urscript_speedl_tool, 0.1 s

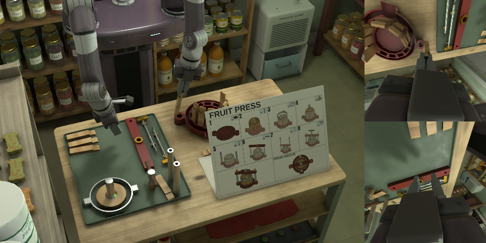R -226 1193 1206, 20 95 23, -32 -16 93, 31. L 5 1133 1328, -19 98 -6, -98 -20 -6, 7. Base. Camera 2173, 0 69 72, 100 -1 0

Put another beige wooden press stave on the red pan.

speedl(in_tool([0.231, -0.035, 0.060, -0.40, 0.92, 0.18]), a=5) # right
rq_move(172) # right
speedl(in_tool([-0.012, -0.083, 0.022, 0.36, -0.08, 0.04]), a=5) # left
rq_move(255) # left
set_base([0.000, 0.000, 0.00])
